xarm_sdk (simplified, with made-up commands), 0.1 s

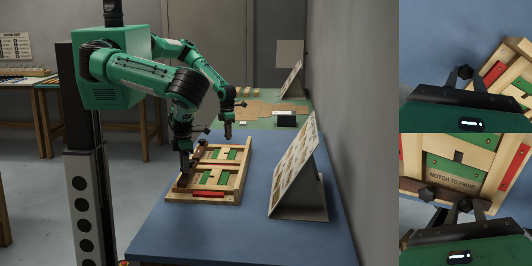R 330 -112 84, 0 0 -100, 44 -90 0, 34. L 432 426 56, 1 -1 -100, 36 -93 1, 34. Base. Camera 679 -1617 681, -18 94 -29, 98 18 -3
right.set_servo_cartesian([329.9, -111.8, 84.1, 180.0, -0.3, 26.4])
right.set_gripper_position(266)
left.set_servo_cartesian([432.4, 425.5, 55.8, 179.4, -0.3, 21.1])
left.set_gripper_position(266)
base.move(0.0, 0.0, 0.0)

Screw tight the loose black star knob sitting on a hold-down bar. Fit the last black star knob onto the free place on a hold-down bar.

right.set_servo_cartesian([330.0, -111.8, 84.0, 180.0, -0.4, 26.4])
right.set_gripper_position(173)
left.set_servo_cartesian([414.2, 377.6, 98.8, 179.4, -0.1, 23.5])
left.set_gripper_position(172)
